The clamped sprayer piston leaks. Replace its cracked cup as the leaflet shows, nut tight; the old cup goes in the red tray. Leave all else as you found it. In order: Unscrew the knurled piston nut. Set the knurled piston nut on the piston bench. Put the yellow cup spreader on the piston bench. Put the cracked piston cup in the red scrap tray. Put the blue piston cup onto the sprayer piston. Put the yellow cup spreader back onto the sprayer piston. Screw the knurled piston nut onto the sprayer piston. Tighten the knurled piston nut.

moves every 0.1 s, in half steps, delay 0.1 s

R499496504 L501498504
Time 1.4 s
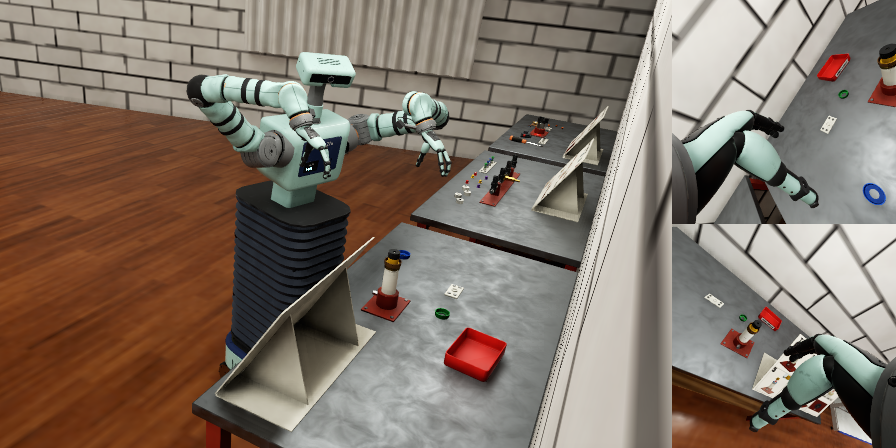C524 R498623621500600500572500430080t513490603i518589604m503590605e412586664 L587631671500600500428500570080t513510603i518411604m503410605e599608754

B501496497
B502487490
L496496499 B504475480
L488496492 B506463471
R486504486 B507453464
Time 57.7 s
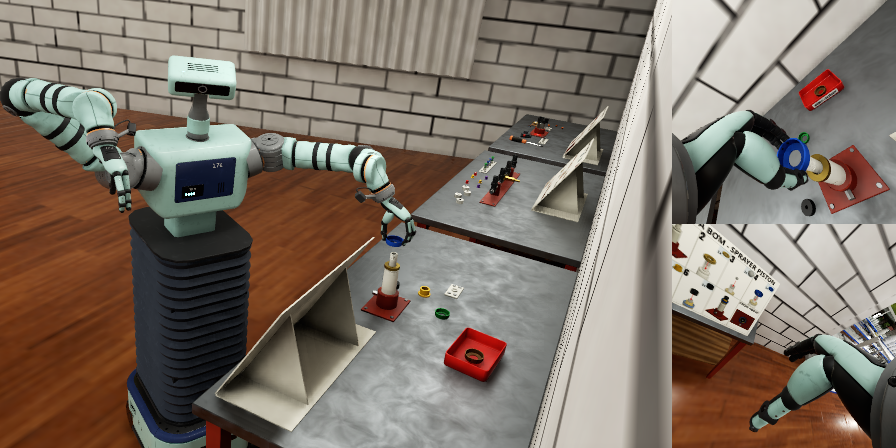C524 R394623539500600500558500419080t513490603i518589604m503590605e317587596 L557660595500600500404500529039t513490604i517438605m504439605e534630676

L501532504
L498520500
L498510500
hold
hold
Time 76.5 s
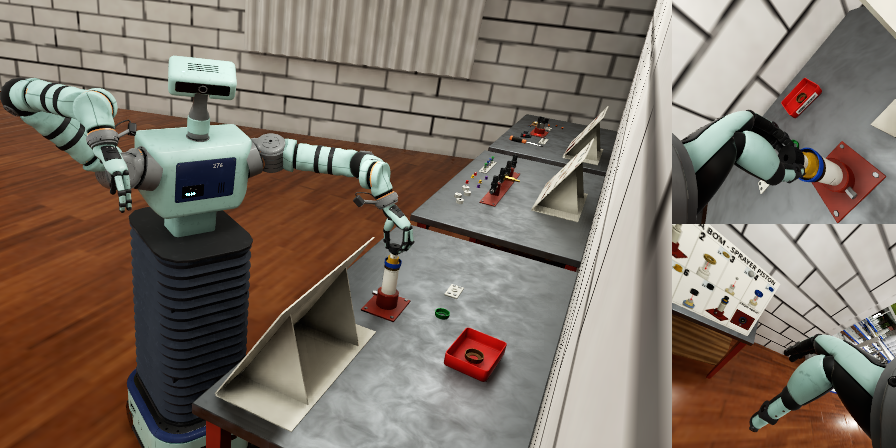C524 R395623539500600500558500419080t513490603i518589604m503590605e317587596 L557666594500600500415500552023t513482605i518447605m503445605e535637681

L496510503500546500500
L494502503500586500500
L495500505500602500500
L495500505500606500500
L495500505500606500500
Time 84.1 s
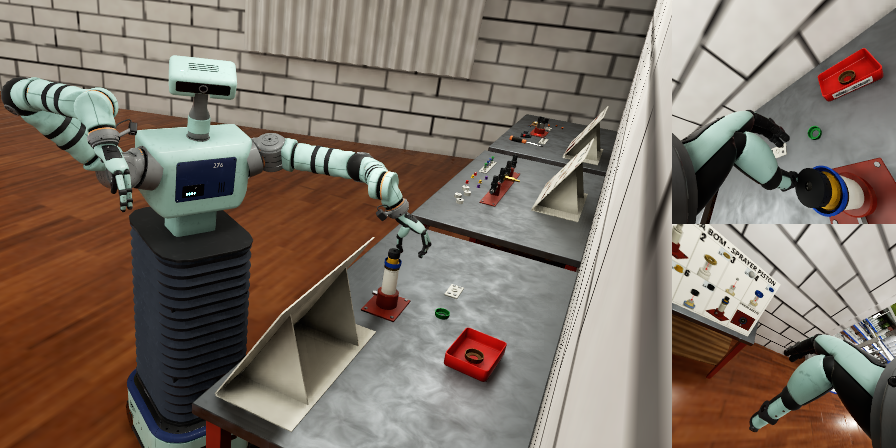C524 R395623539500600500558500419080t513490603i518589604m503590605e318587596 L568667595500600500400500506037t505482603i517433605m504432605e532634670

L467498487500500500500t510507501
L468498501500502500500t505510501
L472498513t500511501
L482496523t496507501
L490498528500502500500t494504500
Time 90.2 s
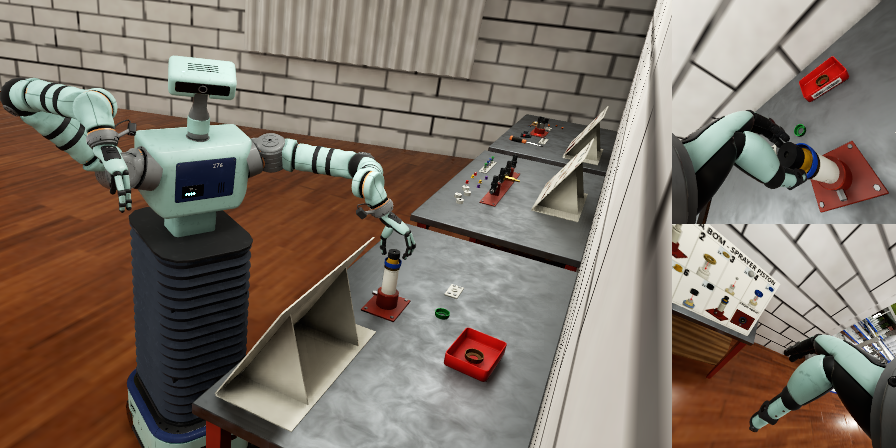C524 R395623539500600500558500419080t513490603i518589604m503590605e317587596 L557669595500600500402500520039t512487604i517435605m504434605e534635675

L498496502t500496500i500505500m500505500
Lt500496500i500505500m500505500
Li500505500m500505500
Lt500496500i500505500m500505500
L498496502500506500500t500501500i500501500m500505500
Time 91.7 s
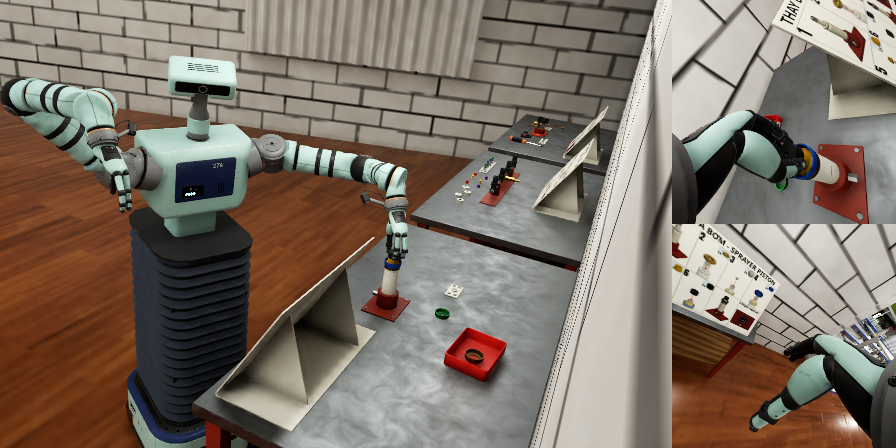C524 R395623539500600500558500419080t513490603i518589604m503590605e317587596 L557669595500600500468500595022t519478604i518444605m502444605e536641688

Lt495491498i499506498m501503499
Lt500501500i500501500m500501500
Li500499500m500499500
L498492502t500502500i500499500m500498500
L498472502t499502500i500498500m500497500
L496450503t499502500i500498500m500497500
L491436508t496509500i500491500m500491500
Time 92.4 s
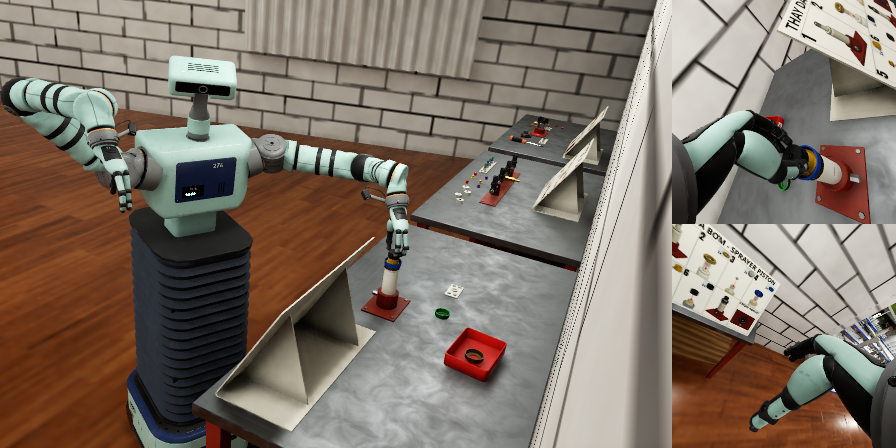C524 R395623539500600500558500419080t513490603i518589604m503590605e317587596 L557665595500600500468500595028t520481604i518441605m502441605e536640687

L485430517t495514500i500486500m501486500
L476432526t495518500i500482500m501483500
L469432534t496519500i500481500m501482500
L467436536t497517499i499485499m500482500
L469442534i499489499
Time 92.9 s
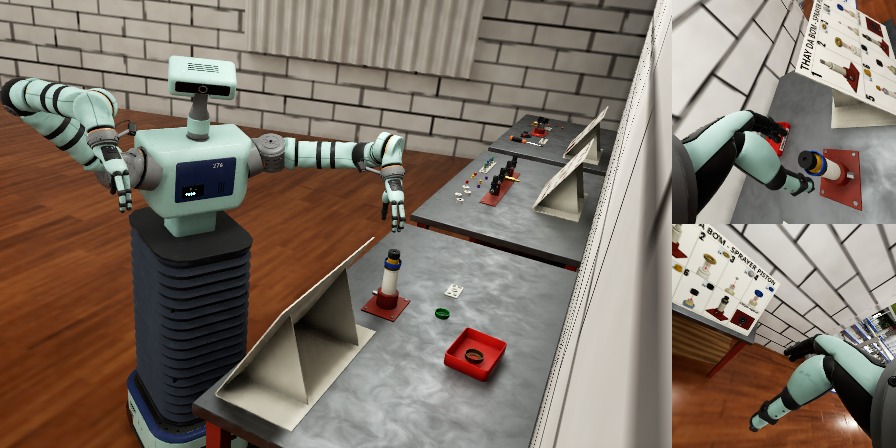C524 R395623539500600500558500419080t513490603i518589604m503590605e317587596 L550645602500600499468501595076t514505604i518416606m503417605e536629692

L476456526m500493500
L483470519
L491484510
hold
hold
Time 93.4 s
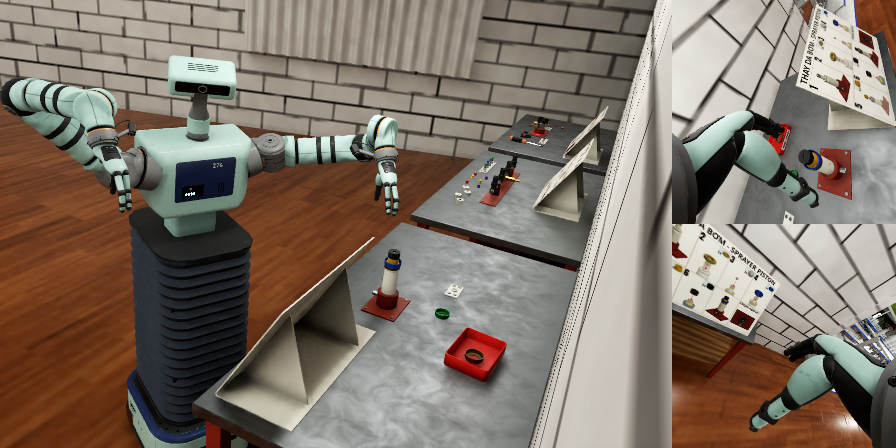C524 R395623539500600500558500419080t513490603i518589604m503590605e317587596 L546639606500600500468500595080t513510603i517413605m503410605e535626695

hold
hold
L496496503
hold
hold
hold
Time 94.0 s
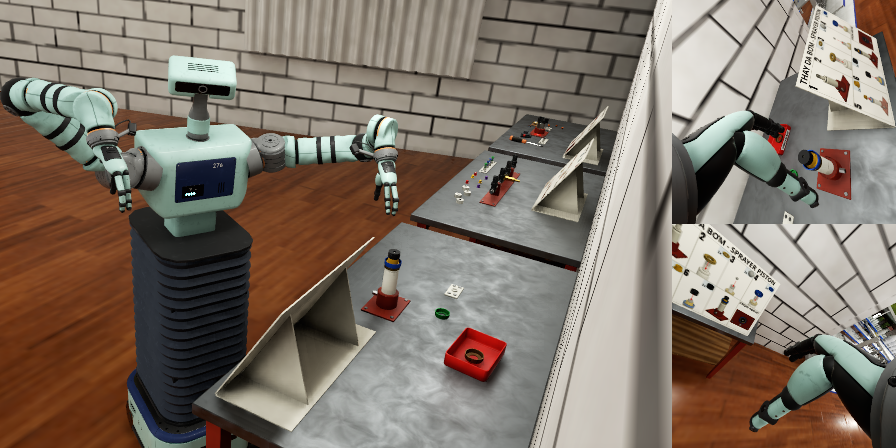C524 R395623539500600500558500419080t513490603i518589604m503590605e317587596 L546639606500600500468500595080t513510603i517413605m503410605e535625695

hold
hold
hold
hold
hold
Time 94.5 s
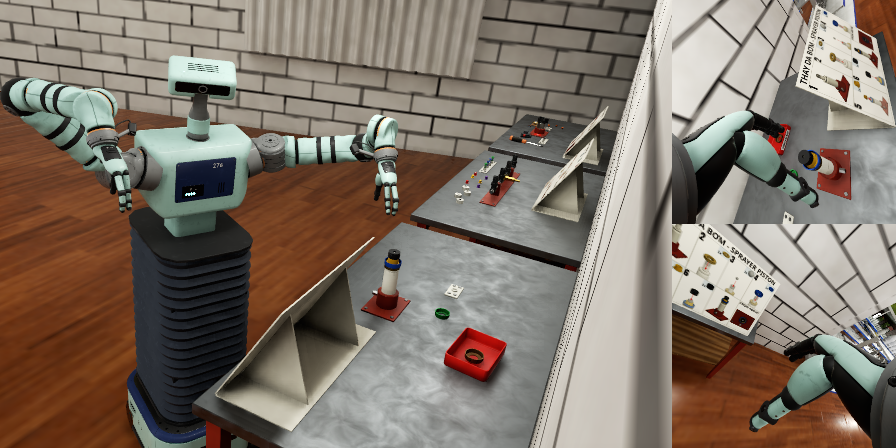C524 R395623539500600500558500419080t513490603i518589604m503590605e317587596 L546639606500600500468500595080t513510603i517413605m503410605e535625695

hold
hold
hold
hold
hold
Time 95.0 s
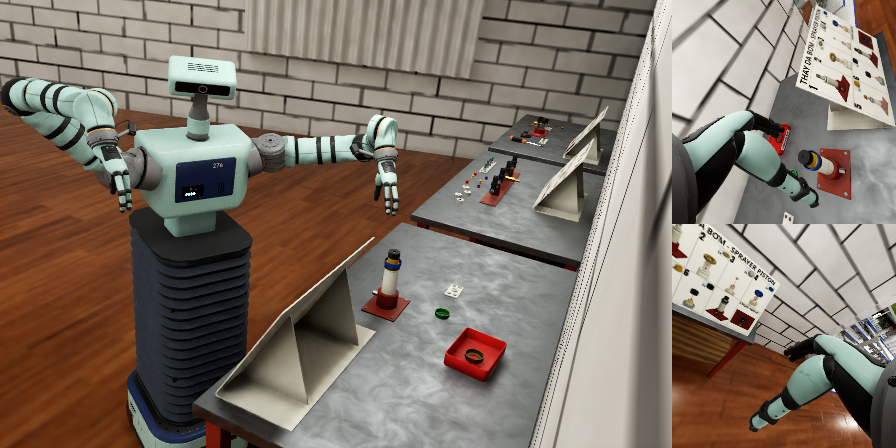C524 R395623539500600500558500419080t513490603i518589604m503590605e317587596 L546639606500600500468500595080t513510603i517413605m503410605e535625695

done
